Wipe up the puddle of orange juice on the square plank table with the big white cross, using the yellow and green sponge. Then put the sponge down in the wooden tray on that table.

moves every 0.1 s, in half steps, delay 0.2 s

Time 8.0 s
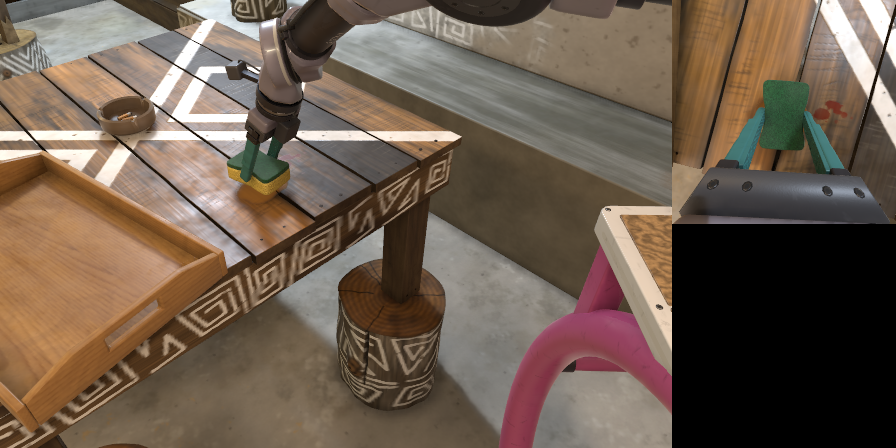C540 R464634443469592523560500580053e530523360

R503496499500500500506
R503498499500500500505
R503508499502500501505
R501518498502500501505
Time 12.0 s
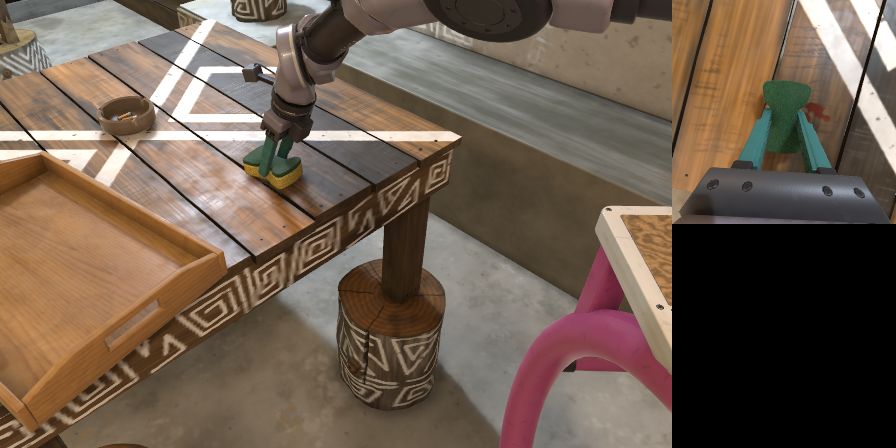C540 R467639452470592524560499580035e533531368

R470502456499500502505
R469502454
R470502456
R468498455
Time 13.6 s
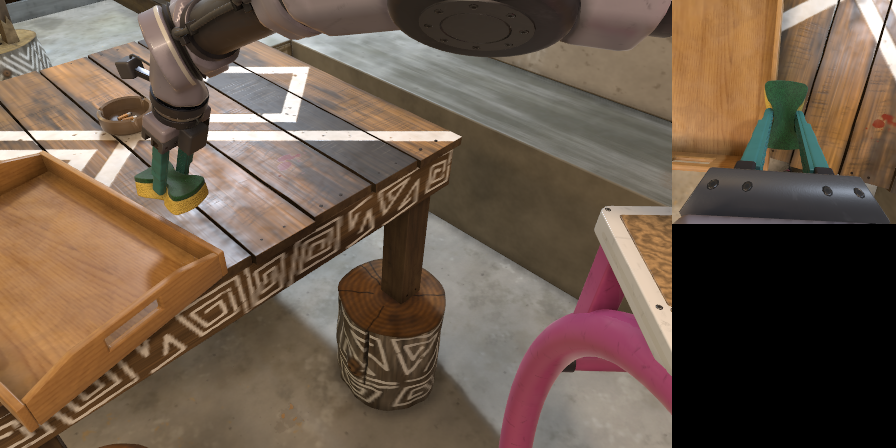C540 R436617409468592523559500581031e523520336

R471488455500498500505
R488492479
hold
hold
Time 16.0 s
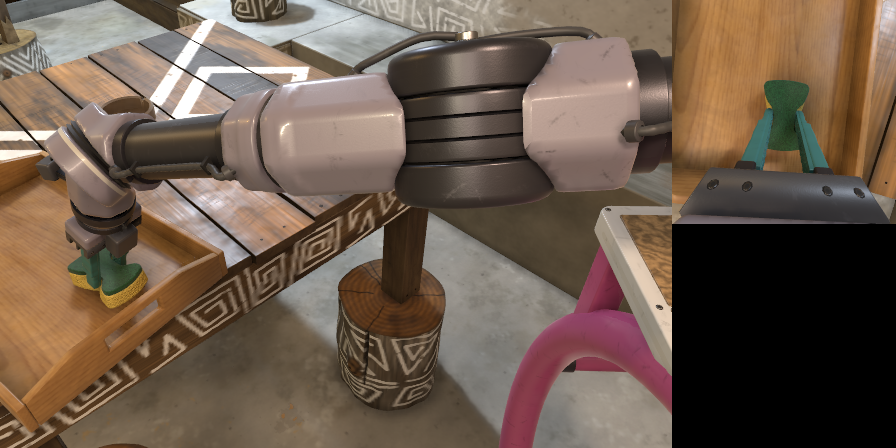C540 R418635383468592523558500582031e523548331

R503496499500500500540
R501496498500500500540
R501496498500500500540
R503492499500500500514
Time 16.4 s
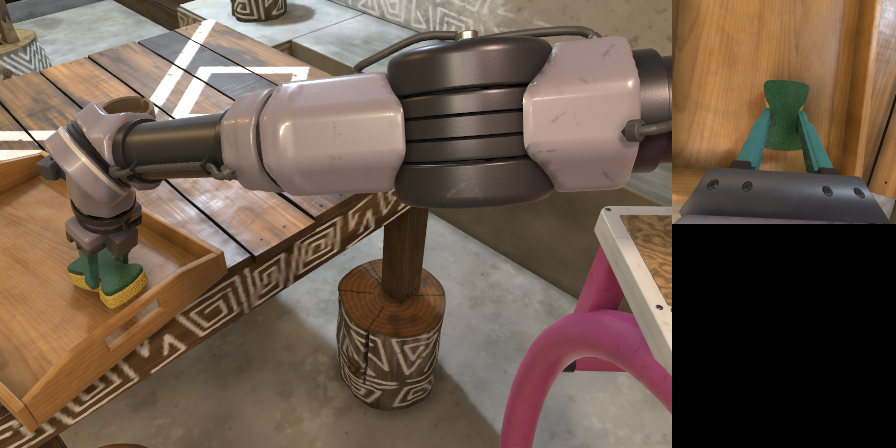C540 R418636383468592523558500582067e523548331

R503490499
R504486495
R510480494
R517458488
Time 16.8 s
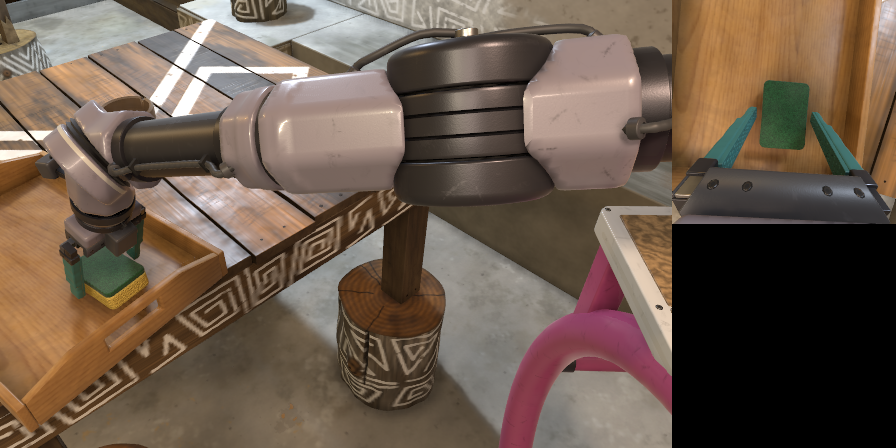C540 R418634383468592523558500582080e523546330

R524436483
R529412477
R537404476
R537406476500500500500e507408436
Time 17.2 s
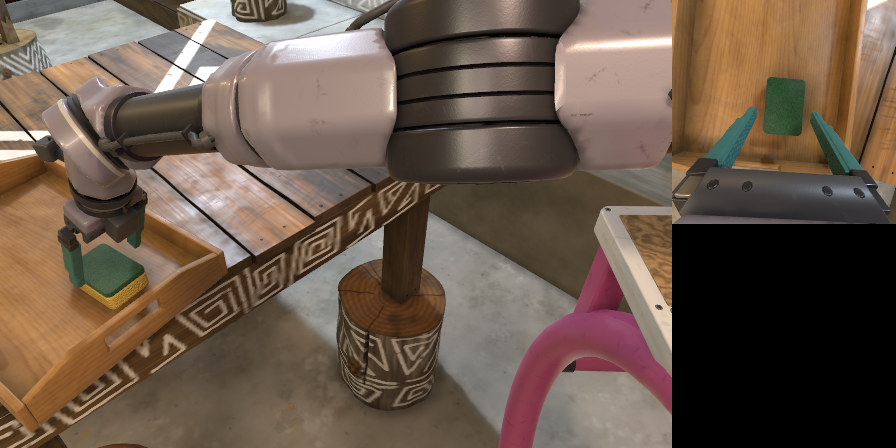C540 R422623380468592523557500582080e521532318

R530420479
R523442485
R515462492
R508480493
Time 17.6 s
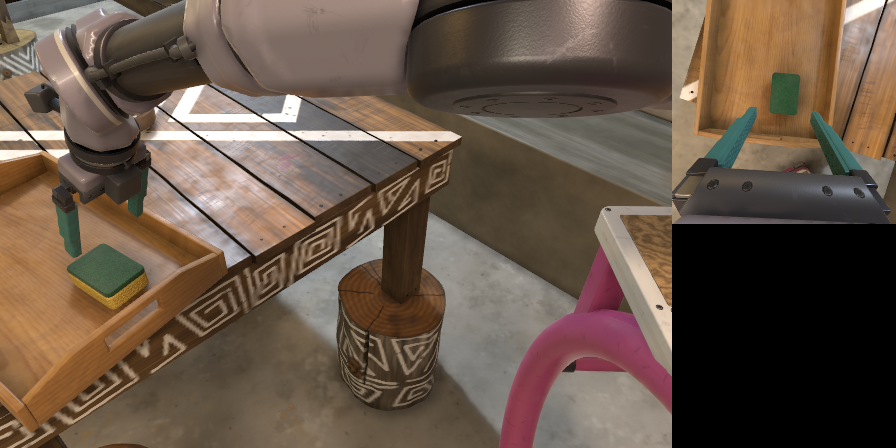C540 R428607376467592523557500582080e523515308

R504490497
hold
hold
hold
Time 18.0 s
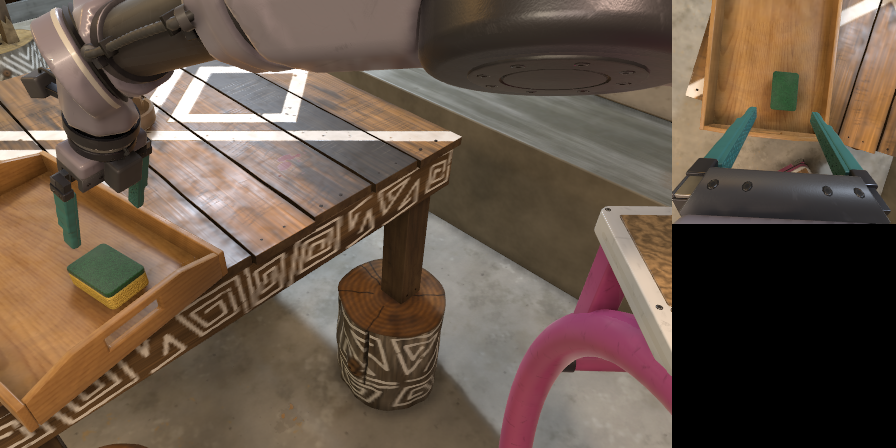C540 R429605375468592523557500582080e523513307

R503498499
hold
hold
hold
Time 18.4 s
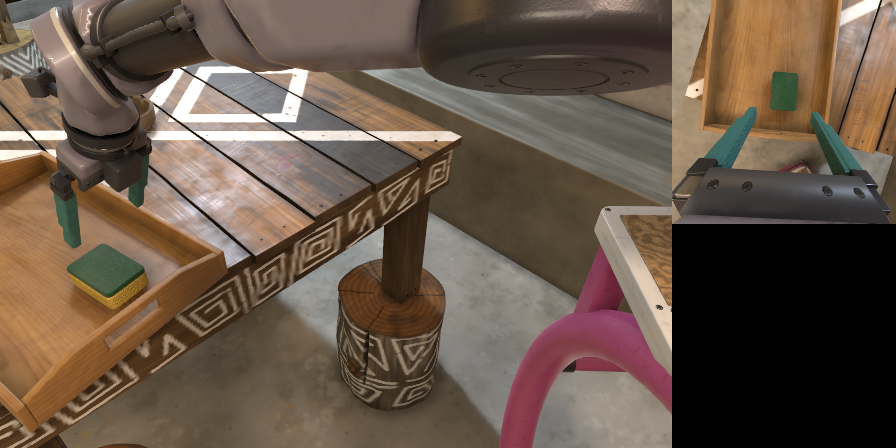C540 R429605375468592523557500582080e523513307

hold
hold
hold
hold
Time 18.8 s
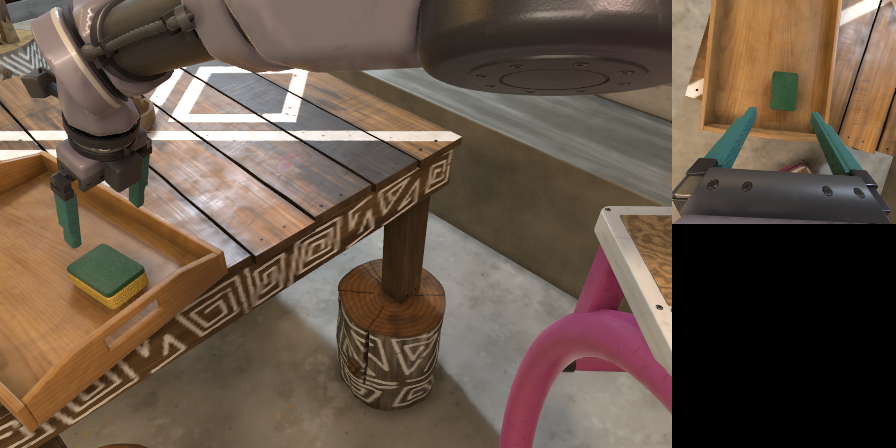C540 R429605375468592523557500582080e523513307

hold
hold
hold
hold
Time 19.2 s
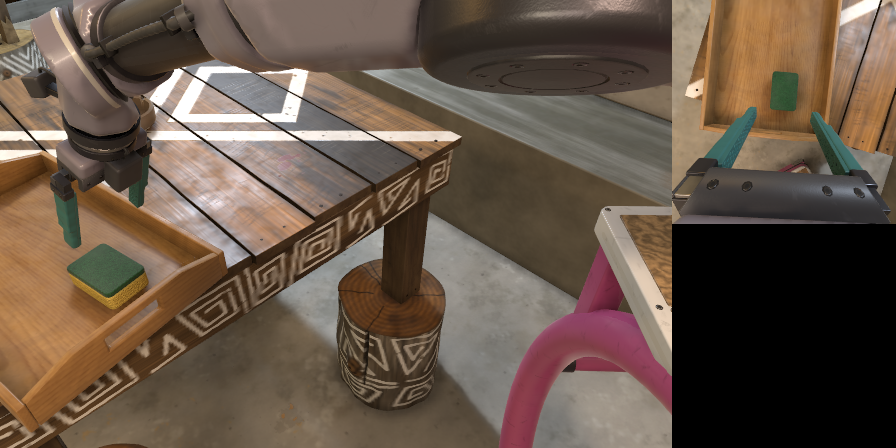C540 R429605375468592523557500582080e523513307

hold
hold
hold
hold
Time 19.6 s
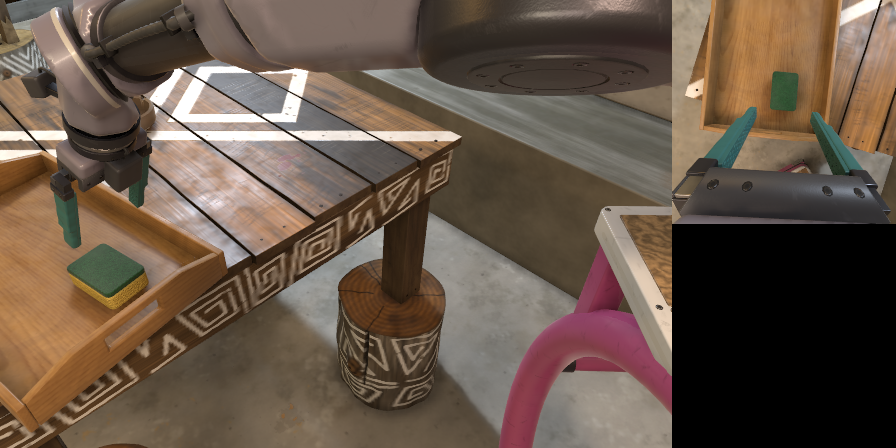C540 R429605375468592523557500582080e523513307

done
